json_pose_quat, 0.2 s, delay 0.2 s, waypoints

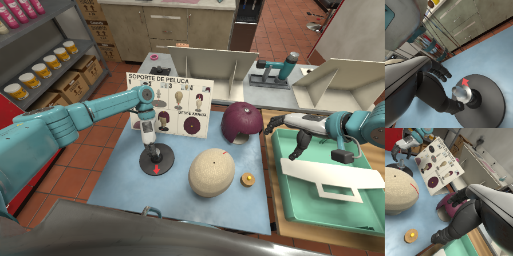R 387 -202 314, -7 9 -99, 81 58 -1, 81, tips 15 0 125, 21 95 126, 4 97 125. L 404 239 127, 0 1 -100, 91 42 1, 63, tips 15 -8 124, 21 -86 125, 4 -86 125. Base. Head 10 54. Camera 111 13 711, 58 10 -81, 17 -98 0
{"right": {"position": [0.387, -0.202, 0.314], "rotation": [0.051, -0.455, -0.889, -0.022], "gripper": 0.081, "thumb": [0.015, 0.000, 0.125], "index": [0.021, 0.095, 0.126], "middle": [0.004, 0.097, 0.125]}, "left": {"position": [0.404, 0.239, 0.127], "rotation": [0.000, -0.537, -0.844, -0.004], "gripper": 0.063, "thumb": [0.015, -0.008, 0.124], "index": [0.021, -0.086, 0.125], "middle": [0.004, -0.086, 0.125]}, "base": [0.000, 0.000, 0.000], "head": [0.176, 0.941]}

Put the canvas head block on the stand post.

{"right": {"position": [0.382, -0.196, 0.308], "rotation": [0.071, -0.481, -0.873, -0.030], "gripper": 0.086, "thumb": [0.015, -0.003, 0.125], "index": [0.021, 0.097, 0.125]}, "left": {"position": [0.404, 0.239, 0.137], "rotation": [0.001, -0.465, -0.885, -0.004], "gripper": 0.064, "middle": [0.004, -0.087, 0.125]}}
